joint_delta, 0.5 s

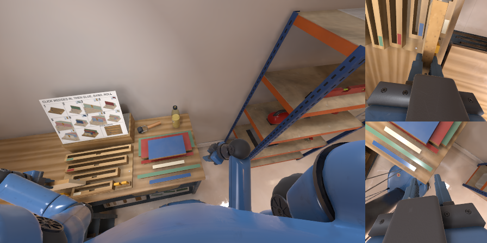R joints 9 -19 143 21 -107 -45, 345 -179 255, 30 30 -91, 71 -71 0, 36. L joints 61 20 89 6 -105 -147, 339 626 185, 12 0 -99, -99 -4 -12, 18. Torso joints 814. Base. Camera 102 -10 918, 58 -9 -81, -15 -99 0

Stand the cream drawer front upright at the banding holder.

R501499501500500499500 L457532390442543525482 B500500500
